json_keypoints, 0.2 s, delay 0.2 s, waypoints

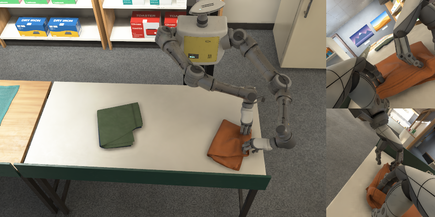R 572 289 38, 0 1 -100, 99 -11 0, 44, tips 14 21 134, 25 81 136, 7 81 135, -11 81 131. L 719 295 39, -2 -34 -94, 3 94 -34, 40, tips 14 -23 134, 25 -79 136, 6 -79 136, -11 -79 131. Base. Camera 1702 -54 1693, -60 -8 -79, -8 100 -4
{"right": {"points": [572.0, 287.7, 158.4, 540.0, 292.0, 38.4, 604.1, 285.1, 38.3], "thumb": [13.7, 20.6, 133.6], "index": [24.7, 81.4, 135.5], "middle": [6.5, 81.0, 134.7], "ring": [-11.4, 81.2, 131.3]}, "left": {"points": [720.6, 335.7, 151.5, 719.6, 322.6, 28.5, 717.9, 266.4, 49.0], "thumb": [14.0, -22.7, 133.9], "index": [24.6, -78.7, 135.7], "middle": [6.3, -79.0, 135.5], "ring": [-11.3, -79.0, 131.1]}, "base": [0.0, 0.0, 0.000]}

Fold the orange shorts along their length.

{"right": {"points": [572.2, 288.2, 158.7, 540.1, 291.0, 38.8, 603.7, 284.5, 38.6], "thumb": [13.9, 20.7, 133.6], "index": [24.5, 81.2, 135.5], "middle": [6.3, 81.4, 134.8], "ring": [-11.4, 80.4, 131.3]}, "left": {"points": [720.5, 335.7, 151.4, 719.6, 323.0, 28.3, 717.8, 266.1, 49.1], "thumb": [14.1, -22.2, 134.0], "index": [24.5, -79.1, 134.8], "middle": [6.1, -80.2, 134.4], "ring": [-11.2, -79.1, 131.1]}, "base": [0.6, -0.4, -0.001]}
